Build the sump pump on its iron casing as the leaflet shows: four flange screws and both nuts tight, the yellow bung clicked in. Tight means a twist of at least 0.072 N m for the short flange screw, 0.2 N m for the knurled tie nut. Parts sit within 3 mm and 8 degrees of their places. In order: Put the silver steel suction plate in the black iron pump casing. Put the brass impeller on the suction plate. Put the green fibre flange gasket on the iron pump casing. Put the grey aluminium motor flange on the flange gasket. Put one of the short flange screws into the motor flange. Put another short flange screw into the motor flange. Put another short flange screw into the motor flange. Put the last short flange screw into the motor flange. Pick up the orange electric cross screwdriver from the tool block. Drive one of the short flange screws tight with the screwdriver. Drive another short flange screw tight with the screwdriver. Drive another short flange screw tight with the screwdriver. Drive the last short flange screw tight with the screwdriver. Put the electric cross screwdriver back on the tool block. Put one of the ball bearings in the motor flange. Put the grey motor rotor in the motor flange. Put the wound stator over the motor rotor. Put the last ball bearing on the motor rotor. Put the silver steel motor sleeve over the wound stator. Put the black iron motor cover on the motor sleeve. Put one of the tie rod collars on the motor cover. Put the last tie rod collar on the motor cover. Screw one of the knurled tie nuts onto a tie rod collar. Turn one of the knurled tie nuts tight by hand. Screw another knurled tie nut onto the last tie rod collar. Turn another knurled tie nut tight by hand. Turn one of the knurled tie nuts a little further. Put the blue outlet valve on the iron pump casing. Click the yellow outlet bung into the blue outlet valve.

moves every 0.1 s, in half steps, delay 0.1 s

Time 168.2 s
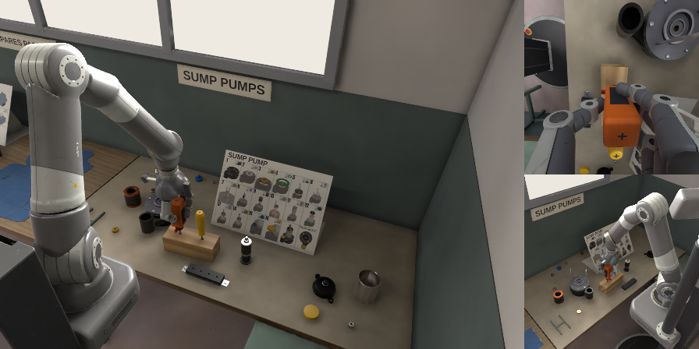C536 R434712483502600503530497595036t500479675i530515677m500538678r470516677e398567428

Rt500497500i500502500m500501500r500502500
Rt500496500i500504500m500502500r500504500
Rt500495500i500505500m500503500r500505500
Rt500486501i500519501m500510500r500520501
Rt500483501i500524501m500515499r500525501
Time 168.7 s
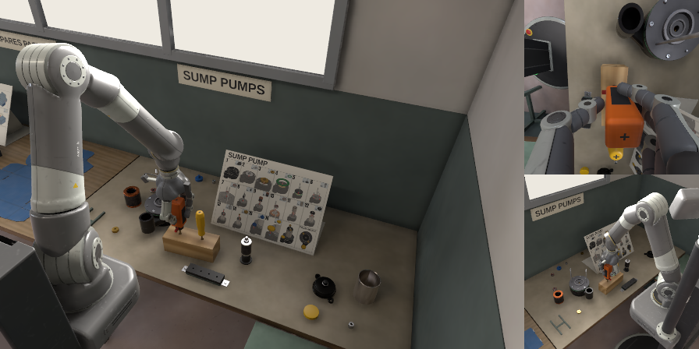C536 R433712483501600503530497595046t500474675i530519677m500543679r470519676e398567428

Ri500529500m500515499r500529501
Ri500524499m500509499r500523500
R500496500t500496500i500518499r500516500
R500478500m500499500
R500458500i500502500m500495500r500502500
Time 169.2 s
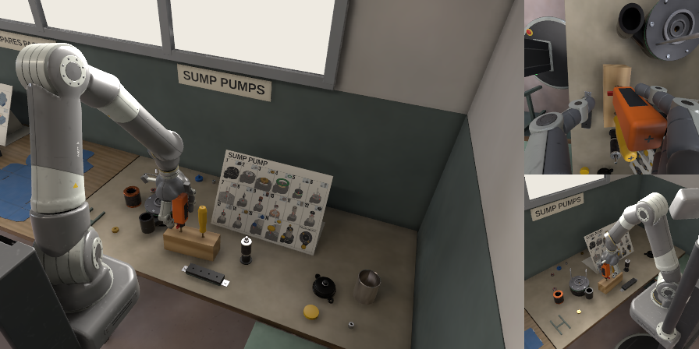C536 R433711483501600502530497595079t500458676i530552677m500560677r470551677e397567426

R500436500i500491502m500491501r500491501
R502422500i500488502m500490501r500488501
R500422500i500490501m500491501
R500430500i500494500m500492500
R500448500m500492500
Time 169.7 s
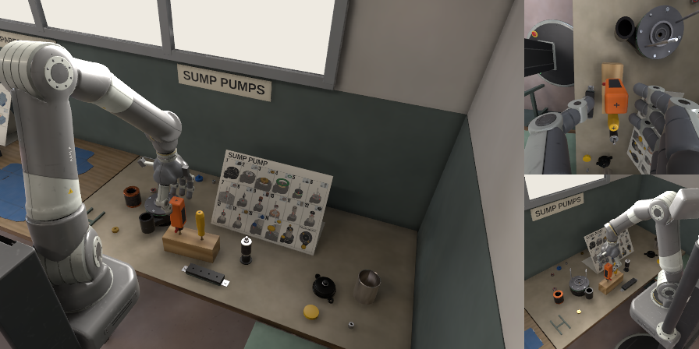C536 R433692483501600503530497595068t500458676i530543678m500549679r470542678e398561410

R500466500m500493500
R500484500r500499500
hold
hold
hold
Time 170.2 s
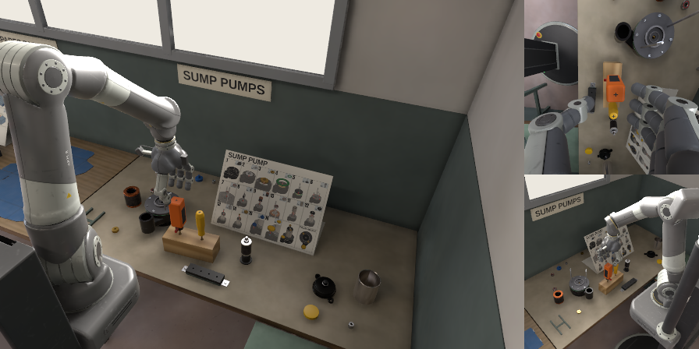C536 R433686483501600503530497595060t500458676i530541678m500542679r470541678e399561407

hold
Rt500497501i500504501m500502500r500504501
Rt500485504i500519502m500514503r500519502
Rt500467504i500551497m500531503r500547498
Rt500457500i500569485m500541500r500566486
Rm500534496r500553484
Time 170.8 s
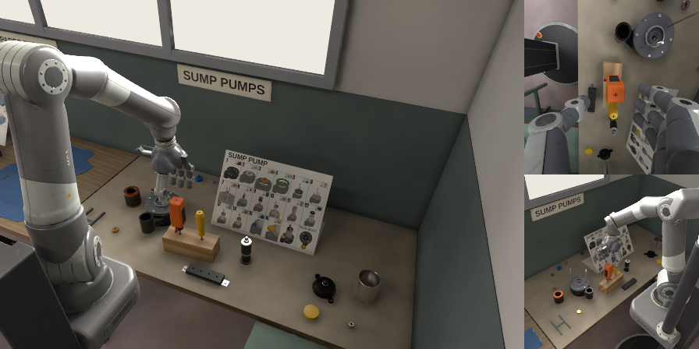C536 R433686483501600503530497595103t500437681i530576680m500563682r470574680e399561407

Ri500527486r500534483
Rt500489497i500515488r500518487
Ri500508493r500511491
Rt500496498i500507494r500506495
R500498500t500507499m500491500
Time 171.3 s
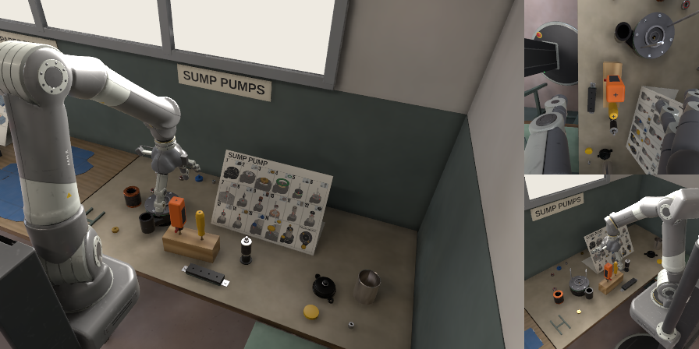C536 R433686483501600503530497595152t500408677i530622659m500590678r470623658e399561407

Rt500511499m500488500
R500498500t500510499m500488500
Rt500509499m500489500
Rt500508500m500489500
Rt500507500m500489500
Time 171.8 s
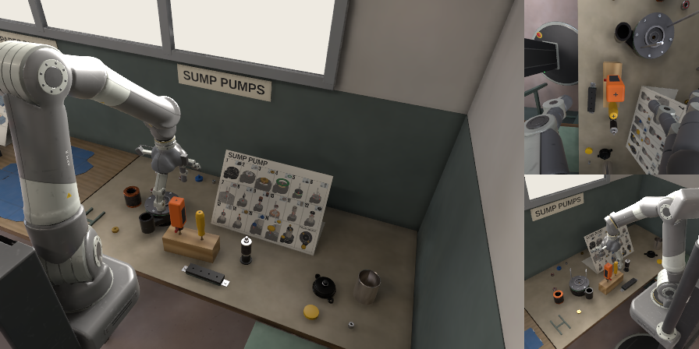C536 R433686483501600503530497595128t500422676i530625657m500573678r470625657e399561407

Rt500507500m500489500
Rt500507500m500489500
Rt500508500m500489500 B505500500
Rt500508500m500488500 B518500500
Rt500509499m500488498 B534500500
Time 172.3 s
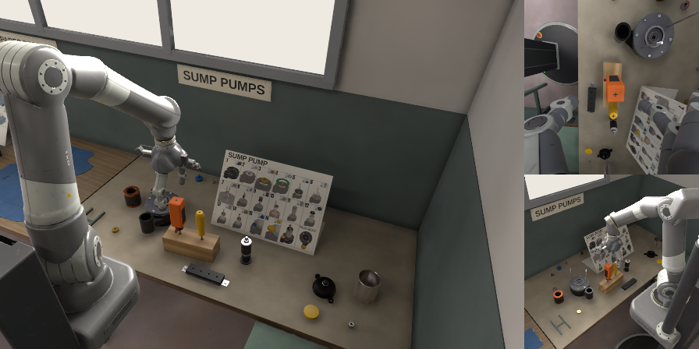C536 R434685484502600503530497595101t500432676i530625657m500556678r470625657e400561410

Rt500509499m500488493 B544500500
Rt500509500m500488487 B546500500
Rt500510500m500488485 B540500500
Rt500510500m500489489 B527500500
Rt500510498m500490495 B511500500
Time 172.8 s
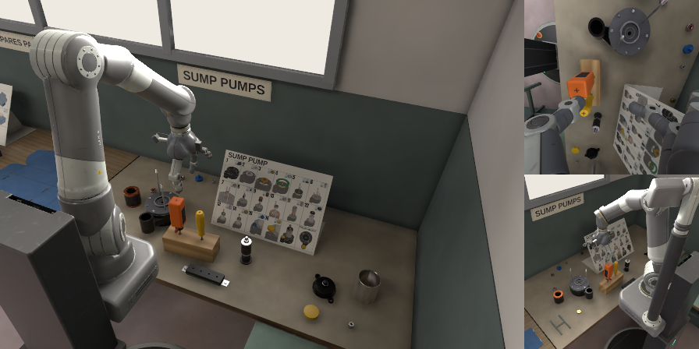C536 R443686505501600502530497596067t500445676i530625657m500535663r470625657e408561430

Rt500512490m500491498
Rt500512486
Rt500511485
Rt500510490
Rt500508495
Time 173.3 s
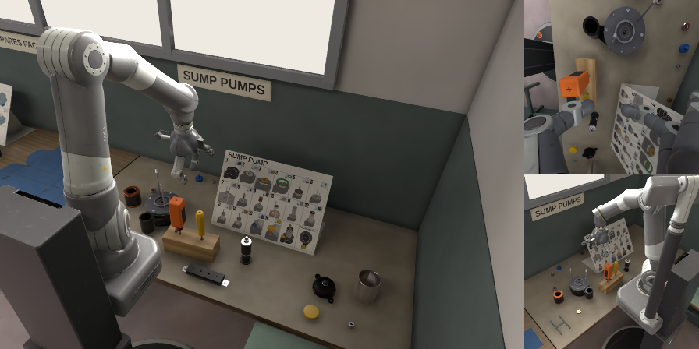C536 R443686506501600502530497596038t500463661i530625657m500525660r470625657e408561430

Rt500507499
Rt500505500
Rt500499501m500499500
Rt500500499i500498502m500495498r500498502
R499502504t500503500i500500499m500499500r500500501
